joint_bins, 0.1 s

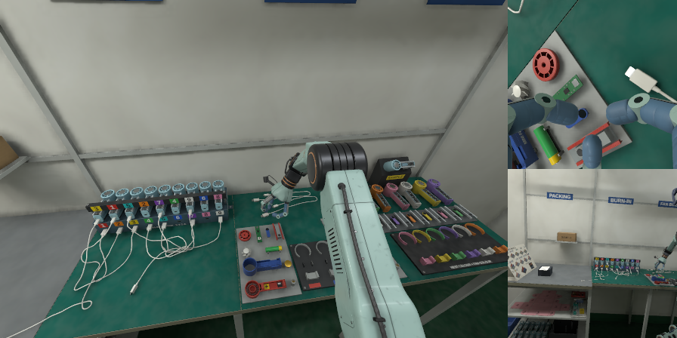R joints 28 49 74 -145 -68 -134, 527 -157 74, 2 52 -86, -3 -86 -52, 28, tips 0 -22 133, 19 11 133, -19 11 133. Torso joints 266. Base. Camera 50 169 731, 71 -38 -59, -47 -88 0

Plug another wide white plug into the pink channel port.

128 128 129 128 128 128 51 128 128 128 128 128 128 128 128 128 128 128 116 131
